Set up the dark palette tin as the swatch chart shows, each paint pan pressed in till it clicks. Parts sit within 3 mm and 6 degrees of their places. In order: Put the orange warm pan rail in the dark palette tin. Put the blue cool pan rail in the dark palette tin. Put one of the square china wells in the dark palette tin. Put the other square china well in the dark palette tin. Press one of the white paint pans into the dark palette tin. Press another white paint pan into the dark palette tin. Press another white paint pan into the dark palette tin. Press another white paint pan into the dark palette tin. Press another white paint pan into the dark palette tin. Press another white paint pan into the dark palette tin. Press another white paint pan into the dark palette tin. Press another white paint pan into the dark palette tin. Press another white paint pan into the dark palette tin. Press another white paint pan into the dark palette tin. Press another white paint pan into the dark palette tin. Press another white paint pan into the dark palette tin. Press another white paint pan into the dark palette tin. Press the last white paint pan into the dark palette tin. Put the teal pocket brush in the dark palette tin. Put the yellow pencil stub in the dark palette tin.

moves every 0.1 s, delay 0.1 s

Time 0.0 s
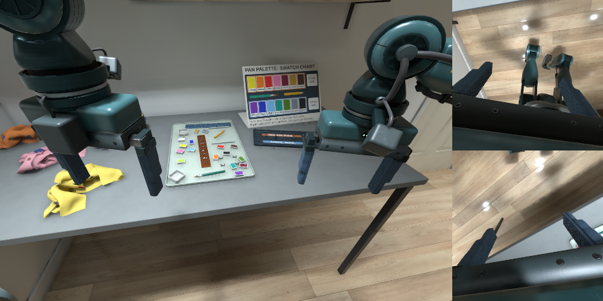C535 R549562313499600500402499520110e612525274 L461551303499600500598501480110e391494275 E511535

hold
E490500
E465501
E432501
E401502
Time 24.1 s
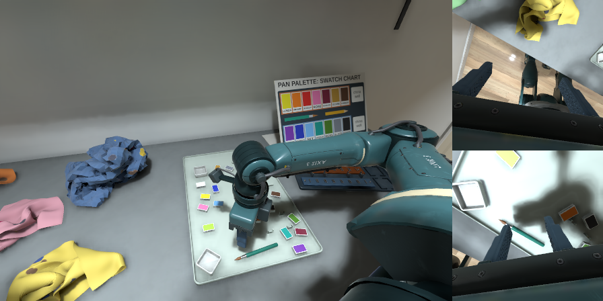C536 R506608313500600501541500591054e579556331 L422551259499600500587501549110e387494193 E470536

R455500471500506500500e437511518
R464500477e451508511
R477500484499502501500
R490500493
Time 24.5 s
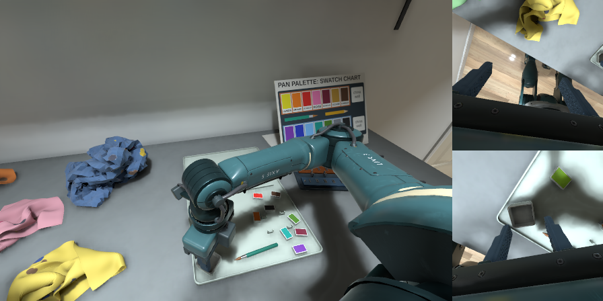C536 R491608303500600500547500588054e558560336 L422551259499600500587501549110e387494193 E470536

R497500498
R500500500500500500500
R500500500
hold
R500502501500501500497
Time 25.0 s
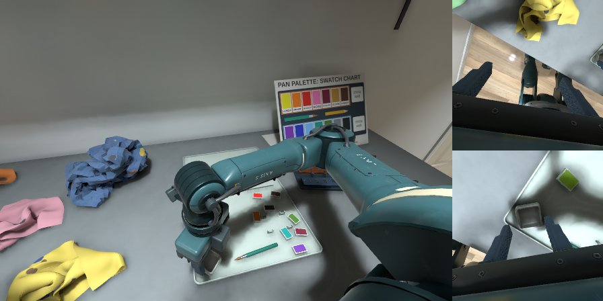C536 R490608302500600500547500588054e557560336 L422551259499600500587501549110e387494193 E470536

R500507503500502500500
R500512504500503500500
R500515503500503500500
R500514501500503500500
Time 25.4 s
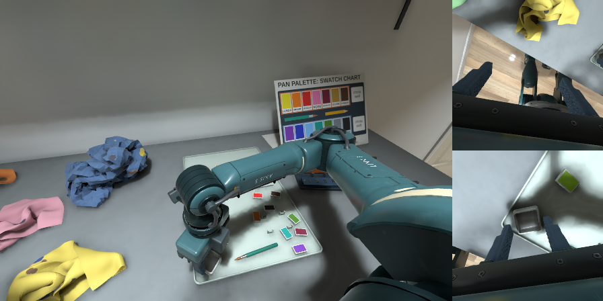C536 R490612303500600500551500586051e558562336 L422551259499600500587501549110e387494193 E470536

R500511500
R500508500
hold
hold
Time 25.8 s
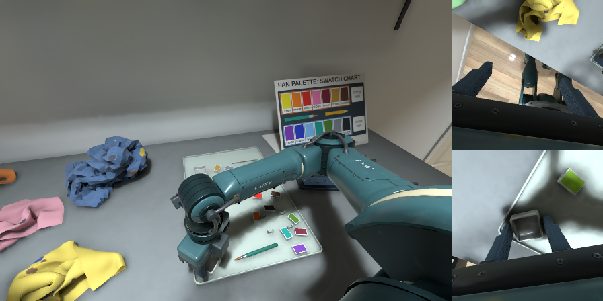C536 R490616303500600500552500585051e558564335 L422551259499600500587501549110e387494193 E470536

R500500500500500500482
hold
hold
hold
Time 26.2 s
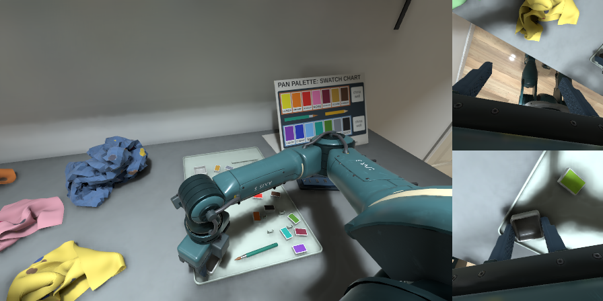C536 R490616303500600500552500585043e558564335 L422551259499600500587501549110e387494193 E470536

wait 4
R501500500
hold
hold
hold
R500492500
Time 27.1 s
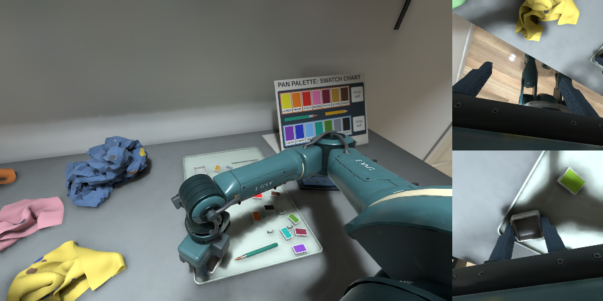C536 R490616303500600500552500586043e559564335 L422551259499600500587501549110e387494193 E470536

R502483501
R511478506500499500500
R524478513500498500500
R540485522500496500500
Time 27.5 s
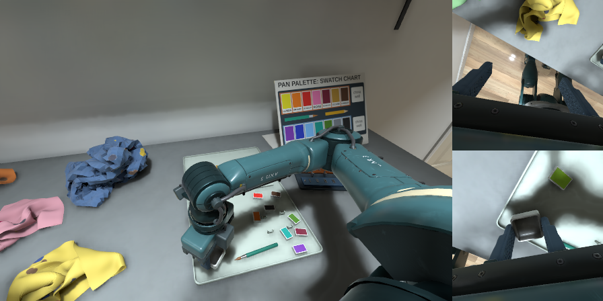C536 R495608306500600500551500586043e565559335 L422551259499600500587501549110e387494193 E470536

R552494528500495500500
R557499530500495500500
R557500530500495500500
R557500531500495499500
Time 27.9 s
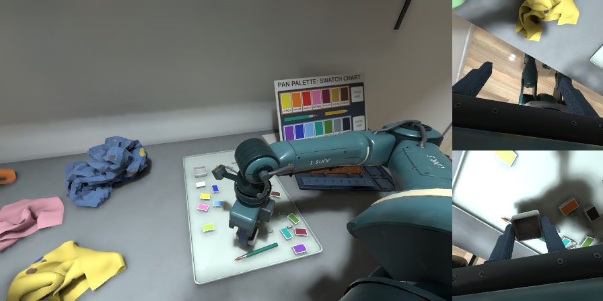C536 R519606318499600500544500590043e594551323 L422551259499600500587501549110e387494193 E470536

R557500531500494499500
R557500531500494500500
R557500532500494500500
R557500531500494500500
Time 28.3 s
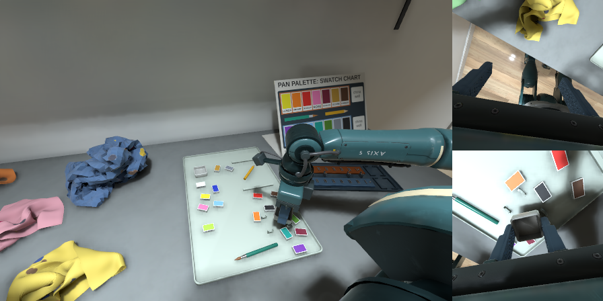C536 R543606332500600500536500593043e613542303 L422551259499600500587501549110e387494193 E470536

R557500531500494500500
R557500531500493500500e513490473
R557500532500493499500e509494480
R557500532500493499500e506497486
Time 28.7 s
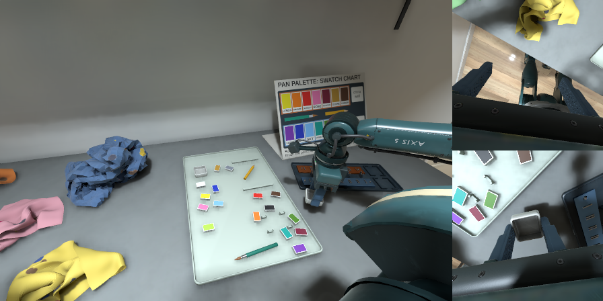C536 R568606345499600500527500596043e619536291 L422551259499600500587501549110e387494193 E470536

R557500531500494500500e503498492
R556500530500494500500e501499497
R557500531501494499500e499501503
R557500532501494499500e497503508
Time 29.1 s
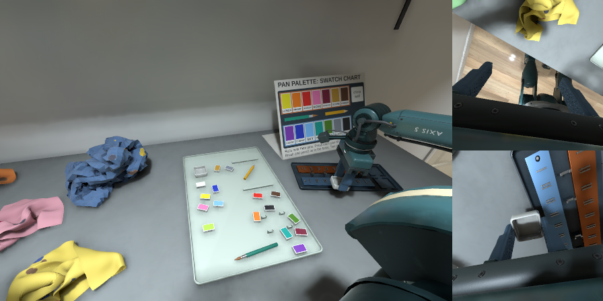C536 R593606358499600500519500598043e619536289 L422551259499600500587501549110e387494193 E470536

R557500532501494500500e495506514
R557500532500494500500
R556500531500494499500
R549502528500495499500
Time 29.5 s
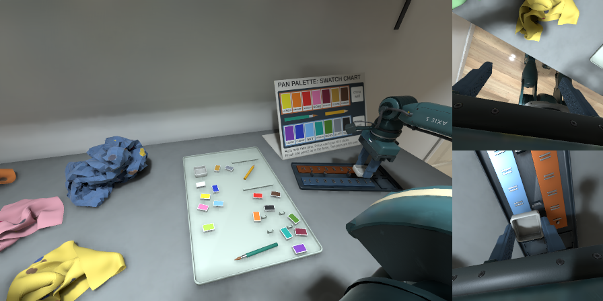C536 R618606371499600500511501599043e616539297 L422551259499600500587501549110e387494193 E470536

R543503525501495499500
R535506522501496499500
R524514515500497499500
R513518509500498499500
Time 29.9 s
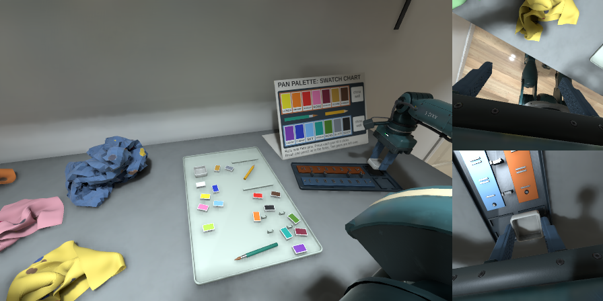C536 R634609379499600500505500600043e608545309 L422551259499600500587501549110e387494193 E470536

R505512504
hold
hold
hold
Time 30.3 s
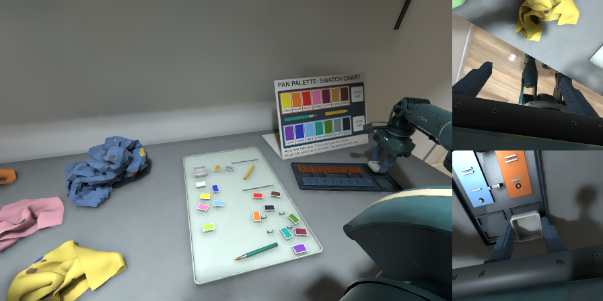C536 R635612380500600500505500600043e606546312 L422551259499600500587501549110e387494193 E470536

hold
hold
R499500501
hold
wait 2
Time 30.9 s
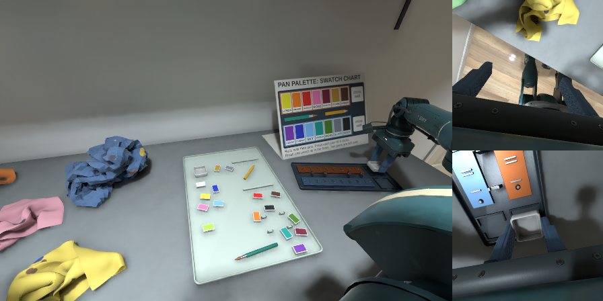C536 R635612381500600500505500600043e606546312 L422551259499600500587501549110e387494193 E470536

R499500500
R499502500
R499504499
R500505499
R501505499
